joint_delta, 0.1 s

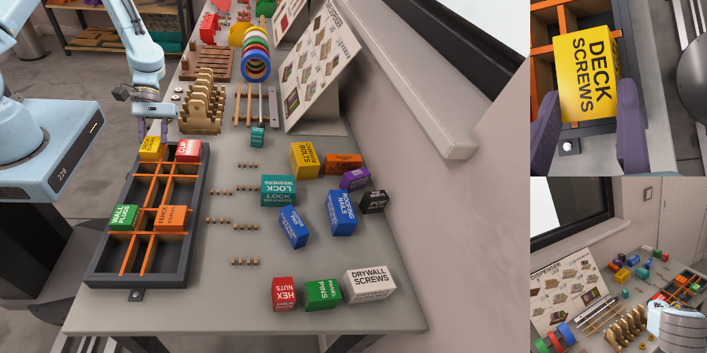R joints -73 58 -55 136 -3 31 -78, 366 34 63, 0 -73 -68, -100 0 0, 40. Torso joints 517. Base. Camera 630 -509 510, 5 69 -73, 100 -2 6

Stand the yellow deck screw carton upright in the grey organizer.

R504506507499505493505486
